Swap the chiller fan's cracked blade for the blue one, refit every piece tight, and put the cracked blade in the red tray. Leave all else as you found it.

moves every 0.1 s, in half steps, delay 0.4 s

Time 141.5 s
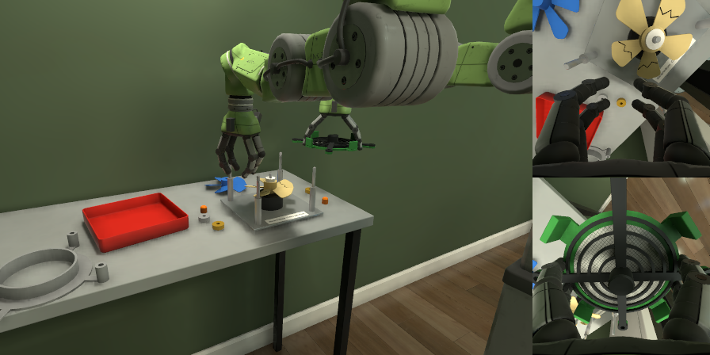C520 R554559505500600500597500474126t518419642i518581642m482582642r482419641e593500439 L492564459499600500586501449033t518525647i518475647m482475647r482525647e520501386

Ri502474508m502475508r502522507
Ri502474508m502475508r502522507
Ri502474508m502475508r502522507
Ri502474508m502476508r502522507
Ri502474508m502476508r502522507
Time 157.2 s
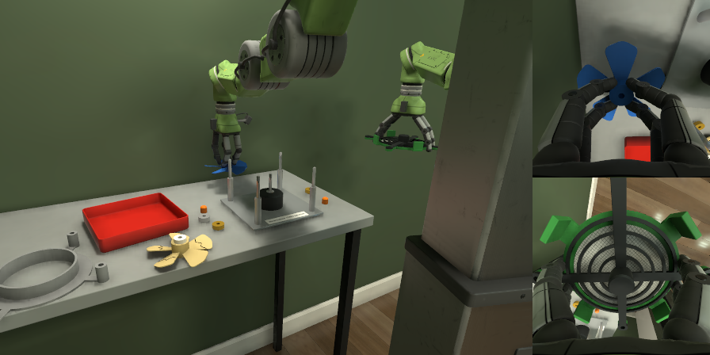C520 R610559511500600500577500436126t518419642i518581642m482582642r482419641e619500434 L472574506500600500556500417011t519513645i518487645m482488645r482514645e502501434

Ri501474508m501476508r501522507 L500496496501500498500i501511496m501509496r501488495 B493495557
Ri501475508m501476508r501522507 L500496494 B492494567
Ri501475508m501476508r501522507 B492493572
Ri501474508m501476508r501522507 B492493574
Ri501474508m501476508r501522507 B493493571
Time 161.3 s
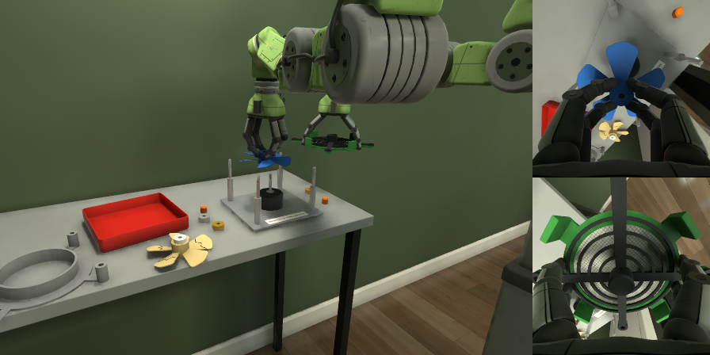C520 R553559506500600500597500474126t518419642i518581642m482582642r482419641e593499440 L505557465499600500586501449011t518514645i518487645m482488645r482514645e523500390

Ri501475508m501476508r501522507 Li501511495m501509496r501488495
Ri501475508m501476508r501522507 Li501511495m501509496r501488495
Ri501475508m501476508r501522507 Li501510495m501509496r501488495
Ri501475508m501476508r501522507 L499500497i501510496m501509497r501488496
Ri501475508m501476508r501522507 L497500497i501510496m501509497r501488496
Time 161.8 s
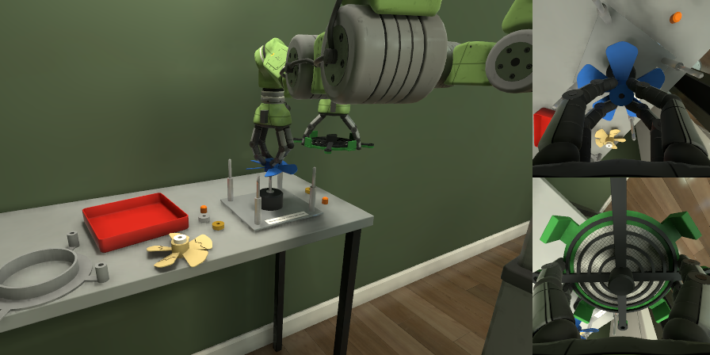C520 R553559506500600500597500474126t518419642i518581642m482582642r482419641e593499440 L506561466500600500586500449011t518514645i518487645m482488645r482514645e524501390

Ri501475508m501476508r501522507 Li501511496m501509497r501488495
Ri501475508m501476508r501522507 Li501511496m501509496r501488495
Ri501475508m501476508r501522507 Li501511496m501509496r501488495
Ri501475508m501476508r501522507 Li501511496m501509496r501488495
Ri501475508m501476508r501522507 L501500498i501511496m501509497r501488495
Ri501475508m501476508r501522507 L501504498i501511496m501509497r501488495
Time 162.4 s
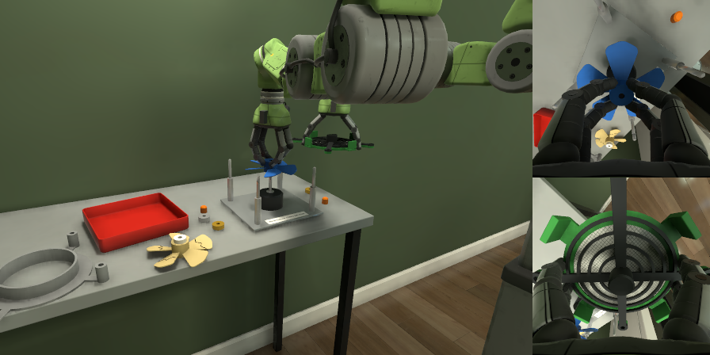C520 R553559506500600500597500474126t518419642i518581642m482582642r482419641e593499440 L506561466500600500586500449011t518514645i518487645m482487645r482513646e524502390

Ri501475508m501476508r501522507 L501508498i501511496m501509497r501488495
Ri501475508m501476508r501522507 L501510498i501511495m501510496r501488495
Ri501475508m501476508r501522507 L501510498i501511495m501510496r501488495
Ri501475508m501476508r501522507 L501510498i501511495m501510496r501488495
Ri501475508m501476508r501522507 L502510496i501510496m501509496r501488495
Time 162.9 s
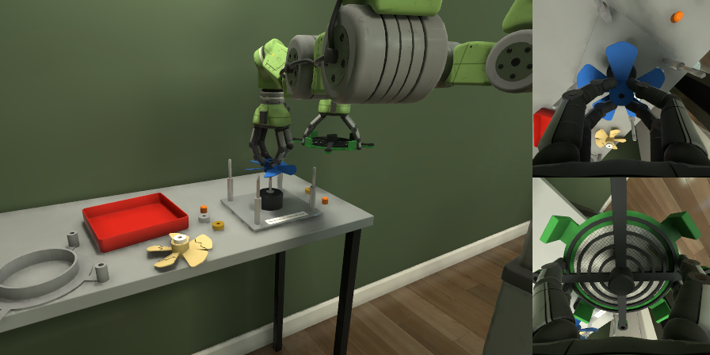C520 R553559506500600500597500474126t518419642i518581642m482582642r482419641e593499440 L506562466500600500586500449011t518514645i518487645m482487645r482513646e524502390

Ri501475508m501476508r501522507 L502510496i501510496m501509496r501488495
Ri501475508m501476508r501522507 L501510498i501510496m501509496r501488495
Ri501475508m501476508r501522507 L501508498i501510496m501509496r501488495
Ri501475508m501476508r501522507 L499508497i501510496m501509496r501488495
Ri501475508m501476508r501522507 L500510496i501510496m501509496r501488495
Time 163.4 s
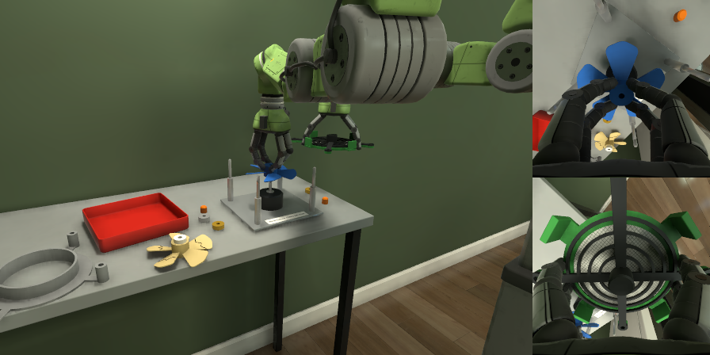C520 R553559506500600500597500474126t518419642i518581642m482582642r482419641e593499440 L506565466500600500586500449011t518514645i518487645m482488645r482513646e524503390

Ri501475508m501476508r501522507 L501510498i501510496m501509497r501488495
Ri501475508m501476508r501522507 L501510498i501510496m501509497r501488495
Ri501475508m501476508r501522507 L501510498i501510496m501509497r501488495
Ri501475508m501476508r501522507 L500510496i501510496m501509496r501488495
Ri501475508m501476508r501522507 L501508498i501510496m501510496r501488495
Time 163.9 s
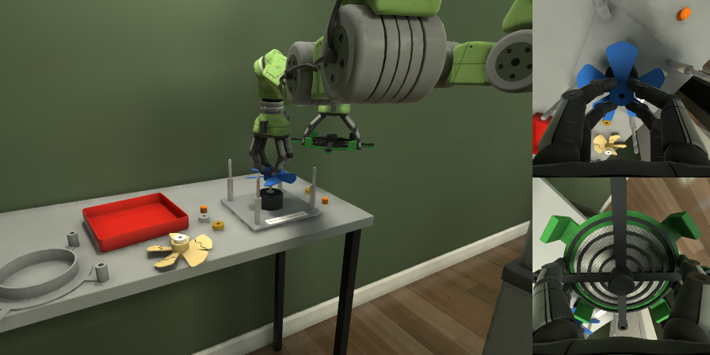C520 R553559506500600500597500474126t518419642i518581642m482582642r482419641e593499440 L506568466500600500586500449011t518514645i518487645m482488645r482513646e524504390

Ri501475508m501476508r501522507 L501508498i501510496m501510496r501488495
Ri501475508m501476508r501522507 L501508498i501510496m501509496r501488495
Ri501475508m501476508r501522507 L499510497i501510496m501509496r501488495
Ri501475508m501476508r501522507 L499510497i501510496m501509496r501488495
Ri501475508m501476508r501522507 L501510498i501510496m501509496r501488495
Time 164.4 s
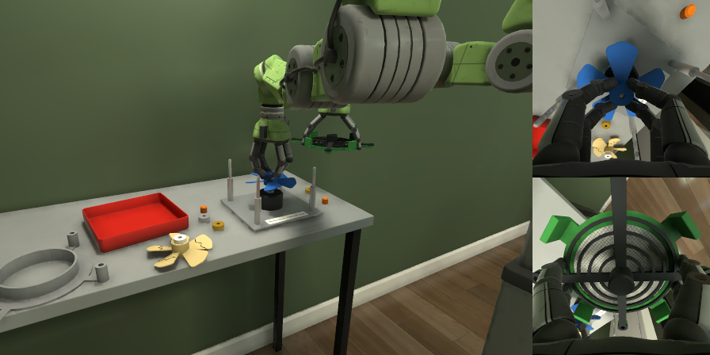C520 R553559506500600500597500474126t518419642i518581642m482582642r482419641e593499440 L506571466500600500586500449011t518514645i518487645m482488645r482513646e524505390

Ri501475508m501476508r501522507 L501510498i501510496m501509496r501488495
Ri501475508m501476508r501522507 L501510498i501510496m501509497r501488495
Ri501475508m501476508r501522507 L502508496t500497499i501505498m501505498r501494498
Ri501475508m501476508r501522507 L502504496t501500500i500501500m500501500r500499500
Ri501475508m501476508r501522507 L501502498t500501500i500499500m500499500r500501500
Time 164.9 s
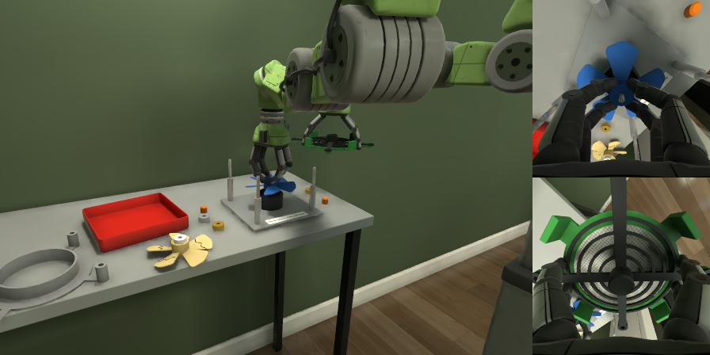C520 R553559506500600500597500474126t518419642i518581642m482582642r482419641e593499440 L506574466500600500586500449011t518514645i518487645m482488645r482513646e524507391

Ri501475508m501476508r501522507 Lt500502500i500499500m500498500r500502500
Ri501475508m501476508r501522507 Lt499503500i500498500m500498500r500502500
Ri501475508m501476508r501522507 Lt500503500i500497500m500497500r500503500
Ri501475508m501476508r501522507 Lt500506500i500493500m500493500r500507500
Ri501475508m501476508r501522507 Lt500505501i500493501m500492501
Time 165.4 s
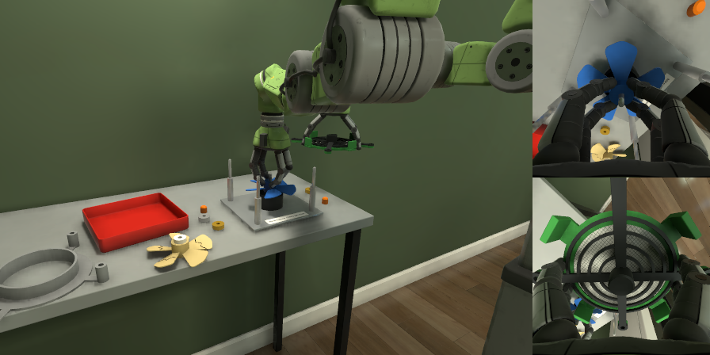C520 R553559506500600500597500474126t518419642i518581642m482582642r482419641e593499440 L506575466500600500586500449013t519515645i518486646m482486645r482515646e524507391

Ri501475508m501476508r501522507 Lt500504501m500494501
Ri501475508m501476508r501522507 L500490496t500502501
Ri501475508m501476508r501522507 L500474496
Ri501475508m501476508r501522507 L499460497t500501500
Ri501475508m501476508r501522507 L501452498
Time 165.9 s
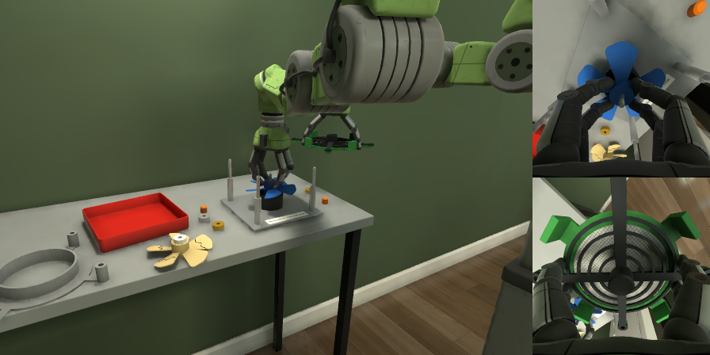C520 R553559506500600500597500474126t518419642i518581642m482582642r482419641e593499440 L506576466500600500586500449026t519521646i518479646m482479646r482522646e524507391

Ri501475508m501476508r501522507 L502450496
Ri501475508m501476508r501522507 L502450496
Ri501475508m501476508r501522507 L494458489t500503500i500497500m500496500r500503500
Ri501475508m501476508r501522507 L481468473
Ri501475508m501476508r501522507 L464478451501502498500i500497500e489508468
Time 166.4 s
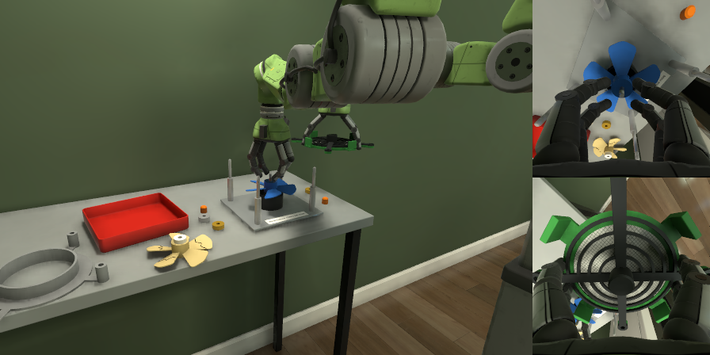C520 R553559506500600500597500474126t518419642i518581642m482582642r482419641e593499440 L506567466500600500586501449029t518523646i518477646m482478646r482523646e524503390

Ri501475508m501476508r501522507 L446486431501506498500
Ri501475508m501476508r501522507 L435492415500508500500
Ri501475508m501476508r501522507 L432496412497510501500
Ri501475508m501476508r501522507 L432500412497510501500
Ri501475508m501476508r501522507 L432502412498512499500
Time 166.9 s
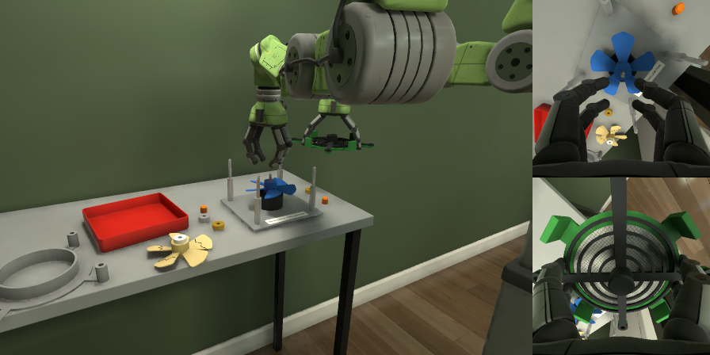C520 R553559507500600500597500474126t518419642i518581642m482582642r482419641e593500440 L501559459500600501586500448035t518526646i518475647m482474646r482526646e522503383

Ri501475508m501476508r501522507 L432506412500512500500
Ri501475508m501476508r501522507 L430508411499512502500
Ri501475508m501476508r501522507 L432512412499512502500
Ri501475508m501476508r501522507 L434516413497512501500
Ri501475508m501476508r501522507 L436524413497510501500
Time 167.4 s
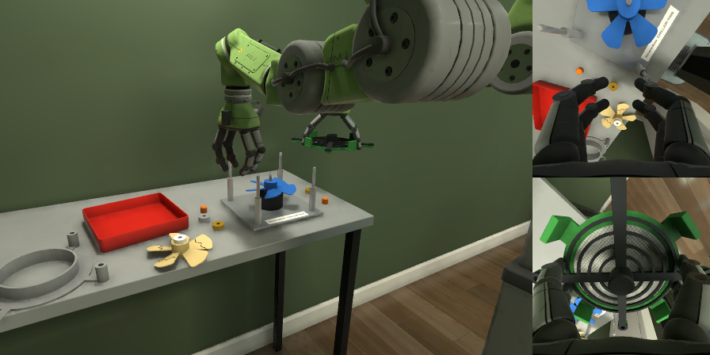C520 R553559506500600500597500474126t518419642i518581642m482582642r482419641e593500440 L483559437501600501580500440036t518526646i518474647m482474646r482526646e521506369

Ri501475508m501476508r501522507 L435532415499510502500
Ri501475508m501476508r501522507 L440546424499510502500
Ri501475508m501476508r501522507 L449562434499508502500
Ri501475508m501476508r501522507 L463564453499506502500
Ri501475508m501476508r501522507 L479560472
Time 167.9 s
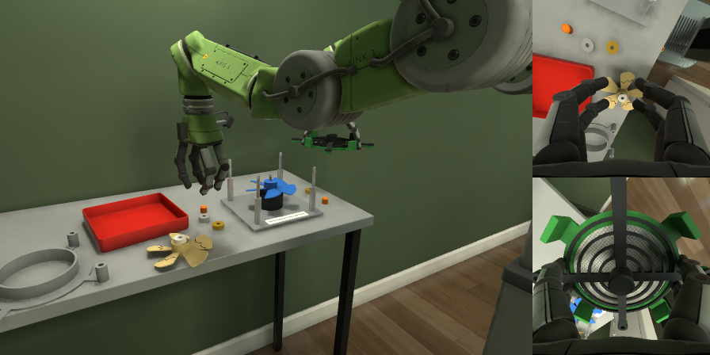C520 R553559506500600500597500474126t518419642i518581642m482582642r482419641e593500440 L466563415501600501574500433036t518526646i518474647m482474646r482526646e520510361

Ri502475508m501476508r501522507 L494540489
Ri502475508m501476508r501522507 L500520496
Ri502475508m501476508r501522507
Ri502475508m501476508r501522507 L503498499500500500500
Ri502475508m501476508r501522507
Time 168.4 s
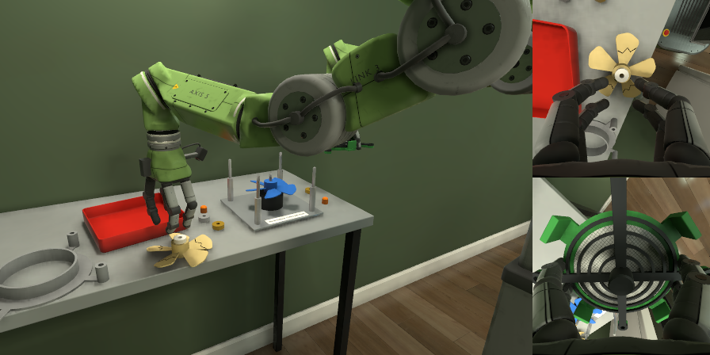C520 R553559506500600500597500474126t518419642i518581642m482582642r482419641e593500440 L456578403500600500570500429036t518526646i518474647m482474646r482526646e519516358

Ri502475508m501476508r501522507
Ri502475508m501476508r501522507 L503508499
Ri502475508m501476508r501522507 L503522499
Ri502475508m501476508r501522507 L503530499
Ri502475508m501476508r501522507 L503526499
Ri502475508m501476508r501522507 L503516499
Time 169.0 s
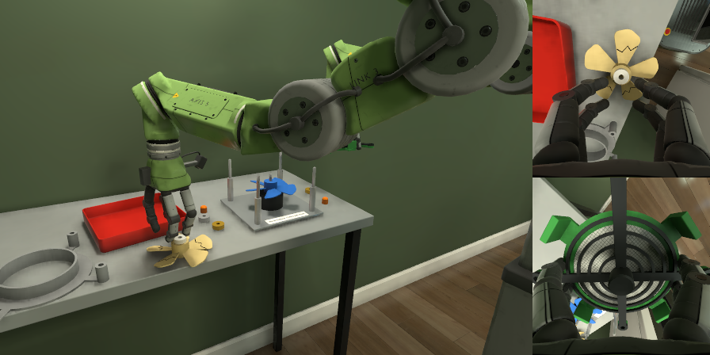C520 R553559506500600500597500474126t518419642i518581642m482582642r482419641e593500440 L456579403500600500570500429036t518526646i518474647m482474646r482526646e519516358

Ri502475508m501476508r501522507
Ri502475508m501476508r501522507
Ri502475508m501476508r501522507
Ri502475508m502476508r501522507 Lt500495500i500505500m500505500r500495500
Ri502475508m502476508r501522507 Lt500489500i500511500m500511500r500490500
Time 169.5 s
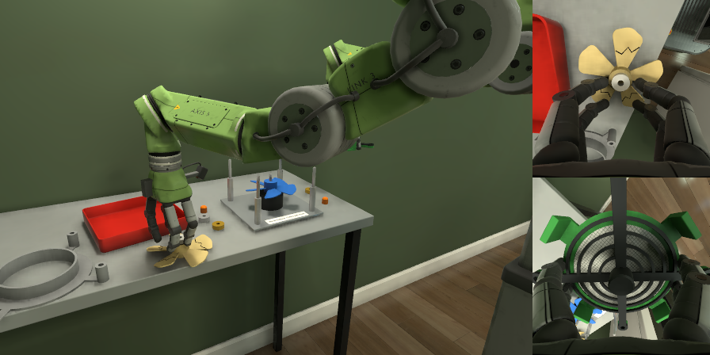C520 R553559506500600500597500474126t518419642i518581642m482582642r482419641e593500440 L456585403500600500570500429036t518526646i518474647m482474646r482526646e519518358

Ri502475508m502476508r501522507 Lt500488500i500512500m500511500r500489500
Ri502475508m502476508r501522507 L501500498t500499500i500502500m500502500r500498500
Ri502475508m502476508r501522507 Lt500497498i500507497m500505498r500495498
Ri502475508m502476508r501522507 Lt500492496i500513494m500509496r500490496
Ri502475508m502476508r501522507 Lt500489495i500516493m500514494r500486494
Ri502475508m502476508r501522507 Li500515495
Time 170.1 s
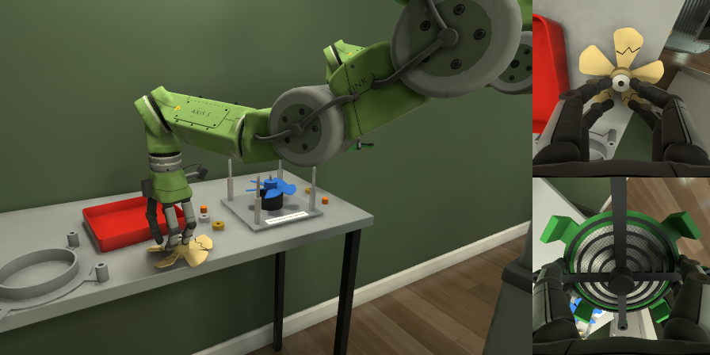C520 R553559506500600500597500474126t518419642i518581642m482582642r482419641e593500440 L456585403500600500570500429022t518518647i518481647m482483646r482517646e519518358

Ri502475508m502476508r501522507 Lt500488496i500516495m500507498r500493498
Ri502475508m502476508r501522507
Ri502475508m502476508r501522507
Ri502475508m502476508r501522507
Ri502475508m502476508r501522507
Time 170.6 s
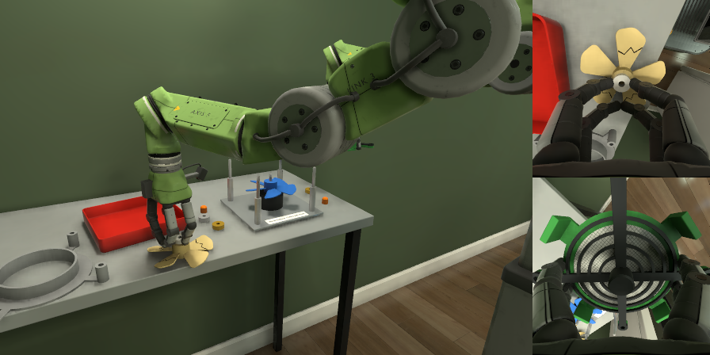C520 R553559506500600500597500474126t518419642i518581642m482582642r482419641e593500440 L456585403500600500570500429019t518518646i518482646m482493642r482506642e519518358

Ri502475508m502476508r501522507 L501484498
Ri502475508m502476508r501522507 L501458498
Ri502475508m502476508r501522507 L506432507
Ri502475508m502476508r501522507 L518420518
Ri502475508m502476508r501522507 L532420537
Ri502475508m502476508r502522507 L549434559
Ri502475508m502476508r502522507 L561450574
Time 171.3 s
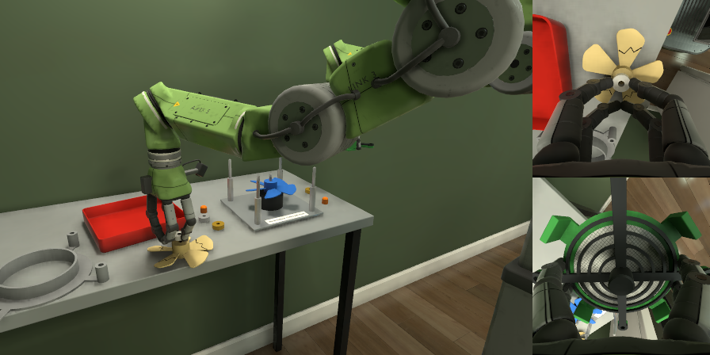C520 R553559506500600500597500474126t518419642i518581642m482582642r482419641e593500440 L456580403500600500570500429019t518517646i518482646m482493643r482506643e519516358

Ri502475508m502476508r502522507 L568464584
Ri502475508m502476508r502522507 L569474586
Ri502475508m502476508r502522507 L570482587
Ri502475508m502476508r502522507 L571488585
Ri502475508m502476508r502522507 L570490587
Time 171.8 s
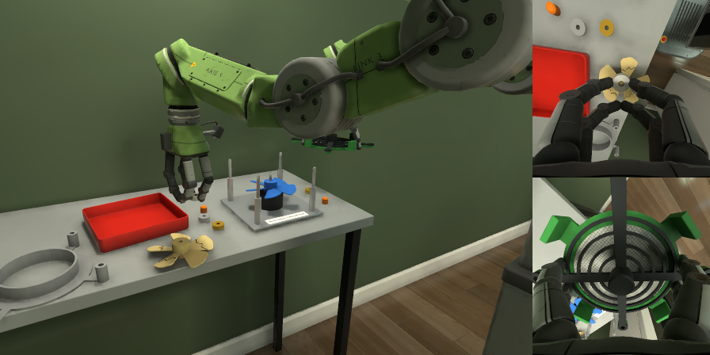C520 R553559506500600500597500474126t518419642i518581642m482582642r482419641e593500440 L467563416500600500570500429019t518517646i518482646m482493643r482506643e521508362

Ri502475508m502476508r502522507 L572494588
Ri502475508m502476508r502522507 L572498588
Ri502475508m502476508r502522507 L570504587
Ri502475508m502476508r502522507 L569510584
Ri502475508m502476508r502522507 L558518571
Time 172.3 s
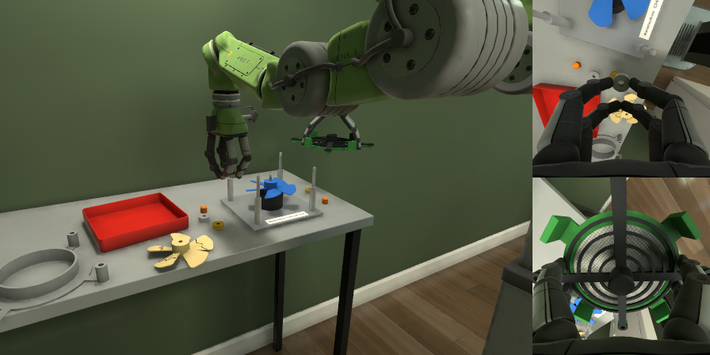C520 R553559506500600500597500474126t518419642i518581642m482582642r482419641e593500440 L485560439500600500570500429019t518517646i518482646m482493643r482506643e521504373

Ri502475508m502476508r502522507 L541526549
Ri502475508m502476508r502522507 L522524526
Ri502475508m502476508r502522507 L510512508
Ri502475508m502476508r502522507 Le500530506
Ri502475508m502476508r502522507
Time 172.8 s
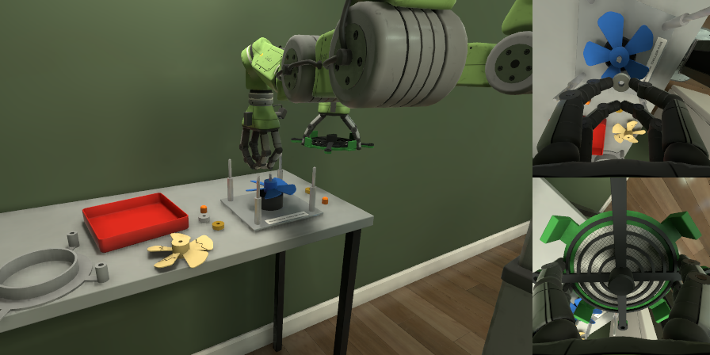C520 R553559506500600500597500474126t518419642i518581642m482582642r482419641e593500440 L501563460500600499570500429019t518517646i518482646m482493643r482506643e523502387

Ri502475508m502476508r502522507
Ri502475508m502476508r502522507 L499500497
Ri502475508m502476508r502522507 L499502497
Ri502475508m502476508r502521507 L499506497
Ri502475508m502476508r502521507 L499510497
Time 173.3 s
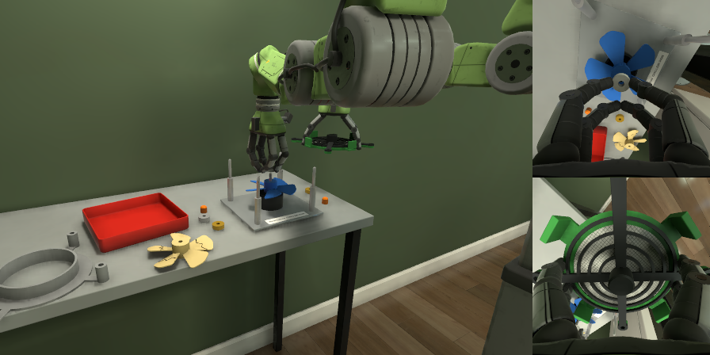C520 R553559506500600500597500474126t518419642i518581642m482582642r482419641e593500440 L503565463500600500570500429019t518517646i518482646m482493643r482506643e523504388

Ri502475508m502476508r502522507 L501510498
Ri502475508m502476508r502522507 L501510498
Ri502475508m502476508r502522507 L501508498
Ri502475508m502476508r502521507 L499508497
Ri502475508m502476508r502521507 L501508498
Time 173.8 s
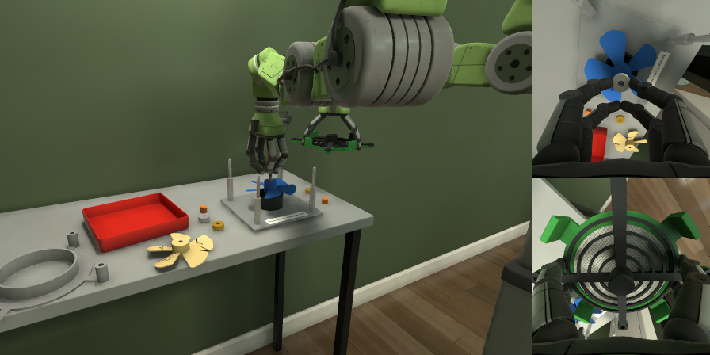C520 R553559506500600500597500474126t518419642i518581642m482582642r482419641e593500440 L503567463500600500570500429019t518517646i518482646m482493643r482506643e523505388

Ri502475508m502476508r502522507 L502510496
Ri502475508m502476508r502522507 L502510496
Ri502475508m502476508r502522507 L501510498
Ri502475508m502476508r502521507 L501508498
Ri502475508m502476508r502521507 L501508498t500494498i500510497m500502499r500498499
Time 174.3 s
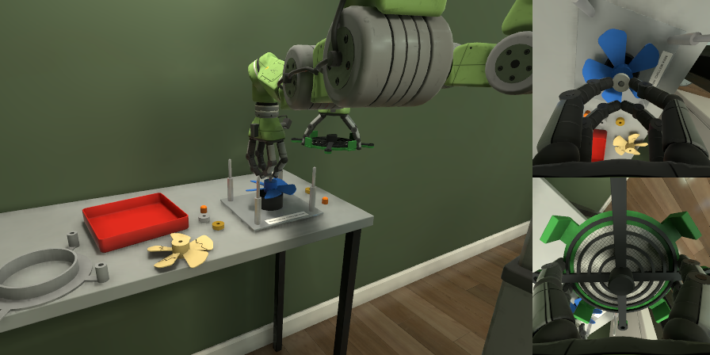C520 R553559506500600500597500474126t518419642i518581642m482582642r482419641e593500440 L503570463500600500570500429019t518517646i518482646m482493643r482506643e523506388

Ri502475508m502476508r502522507 Lt500499500i500501500m500501500r500499500
Ri502475508m502476508r502522507 L499502497t500501500i500499500m500499500r500501500
Ri502475508m502476508r502522507 Lt500501500i500498500m500498500r500502500
Ri502475508m502476508r502521507 Lt500501499i500497500m500497500r500503500
Ri502475508m502476508r502521507 Lt500502499i500496500m500497500r500503500
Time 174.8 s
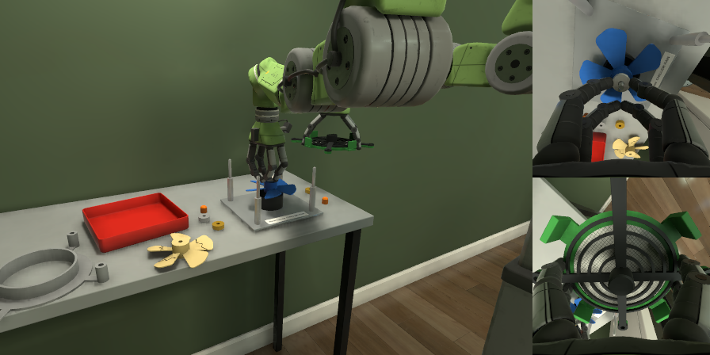C520 R553559506500600500597500474126t518419642i518581642m482582642r482419641e593500440 L503572463500600500570500429020t518518646i518482646m482493643r482506643e523506388

Ri502475508m502476508r502522507 Lt500507500i500491501m500488502r500513502
Ri502475508m502476508r502522507 L502500496t500508500i500489501m500487503r500514503
Ri502475508m502476508r502522507 Lt500505501i500494501m500487503r500513503
Ri502475508m502476508r502521507 Lt500501500i500499500m500492502r500508502e498520506
Ri502475508m502476508r502521507e498498504 L501490498m500495501r500505501e498518504
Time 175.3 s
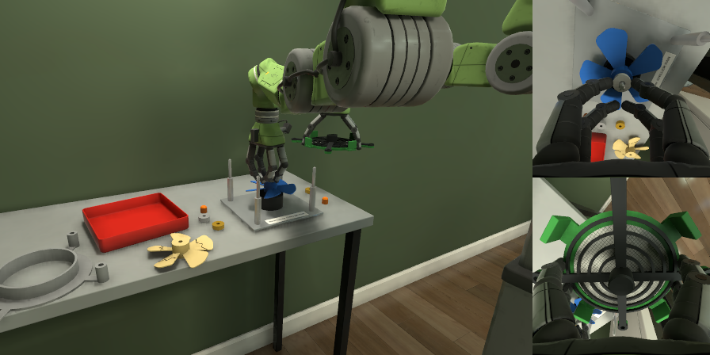C520 R553559506500600500597500474126t518419642i518581642m482582642r482419641e593500440 L503572463500600500570500429025t518521646i518480646m482490643r482509643e523507388

Ri502475508m502476508r502522507 L501476498t500499500
Ri502475508m502476508r502522507 L501462498i500501500
Ri502475508m502476508r502522507 L499454497
Ri502475508m502476508r502521507 L492456493
Ri502475508m502476508r502521507 L474464485
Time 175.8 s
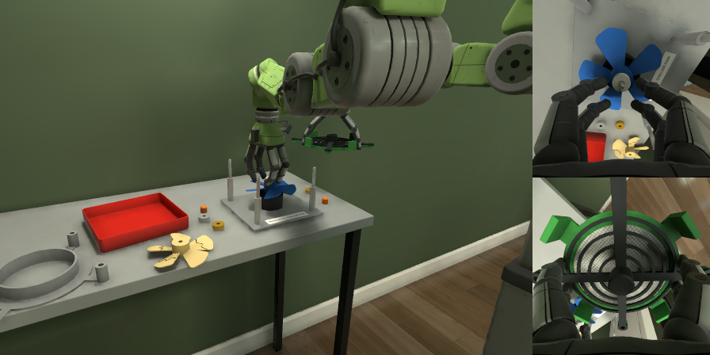C520 R553559506500600500597500474126t518419642i518581642m482582642r482419641e593500440 L503571463500600500570500429038t518527646i518473647m482476646r482524646e523509387

Ri502475508m502476508r502522507 L450476473498496499500
Ri502475508m502476508r502522507 L423488462498490499500
Ri502475508m502476508r502522507 L405498453500484500500t500495500i500505500m500504500r500496500
Ri502475508m502476508r502521507 L399510450500482500500
Ri502475508m502476508r502521507 L403526452499482502500t500495500i500505500m500504500r500496500
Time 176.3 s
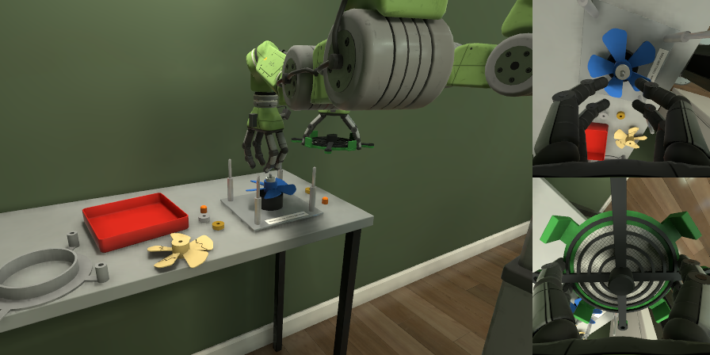C520 R553559506500600500597500474126t518419642i518581642m482582642r482419641e593500440 L500561461500600501570500429037t518526647i518474647m482475646r482525646e521505387

Ri502475508m502476508r502521507 L410544455499482502500i500503499
Ri502475508m502476508r502522507 L424564463501482503500t500494498i500509497m500508498r500492498
Ri502475508m502476508r502522507 L445584471501482503500t500499500i500501500m500501500r500499500
Ri502475508m502476508r502522507 L464586481499486502500t500496499i500506499m500506499r500494499
Ri502475508m502476508r502521507 L482572491t500502501i500497501m500498501r500502501
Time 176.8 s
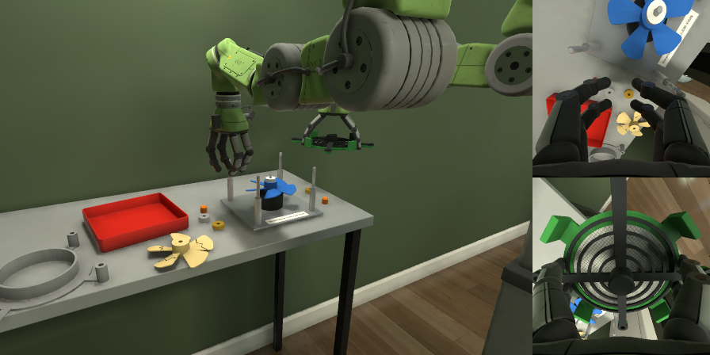C520 R553559506500600500597500474126t518419642i518581642m482582642r482419641e593500440 L473566449501600500580499441026t518521647i518479647m482479646r482521646e513506383

Ri502475508m502476508r502521507 L495548496501498503500i500498501m500498501r500502501
Ri502475508m502476508r502521507 L502524496
Ri502475508m502476508r502522507
Ri502475508m502476508r502522507
Ri502475508m502476508r502522507 L503498499
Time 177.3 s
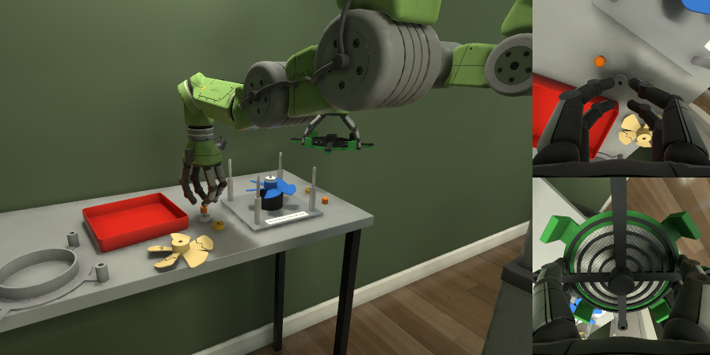C520 R553559506500600500597500474126t518419642i518581642m482582642r482419641e593500440 L464584445501600499586499449019t518518646i518483646m482483646r482517646e509513383

Ri502475508m502476508r502521507
Ri502475508m502476508r502521507
Ri502475508m502476508r502521507 L502498501
Ri502475508m502476508r502522507
Ri502475508m502476508r502522507
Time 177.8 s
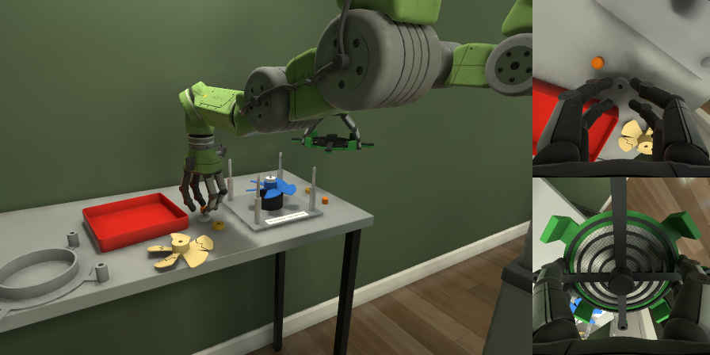C520 R553559506500600500597500474126t518419642i518581642m482582642r482419641e593500440 L465585445500600500586500449023t518519646i518481647m482480647r482520647e509513382

Ri502475508m502476508r502521507
Ri502475508m502476508r502521507
Ri502475508m502476508r502521507 L501502498
Ri502475508m502476508r502522507 L501514498
Ri502475508m502476508r502522507 L501528498
Ri502475508m502476508r502521507 L501530498
Ri502475508m502476508r502521507 L501522498t500498500i500502500m500502500r500498500
Ri502475508m502476508r502521507 L501512498t500495500i500505500m500505500r500495500
